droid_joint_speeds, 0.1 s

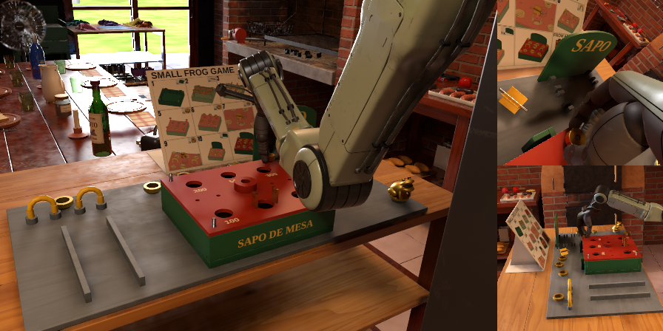R joints -3 21 91 -26 -85 44, 692 -47 112, 1 1 -100, 71 -70 0, 19, tips 21 36 148, 31 75 150, 8 74 150, -13 51 68. Torso joints 830. Base. Camera -285 308 522, 88 -27 -39, -28 -96 3

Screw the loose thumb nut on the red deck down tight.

[-0.19, 0.35, -0.57, -0.53, -0.64, 1.44, 0.96, -0.018, 0.007, -0.003, 0.000, 0.000, 0.000, 0.000, 0.000, 0.000, 0.000, 0.000, 0.000, 0.000, 0.000, 0.000, 0.00]
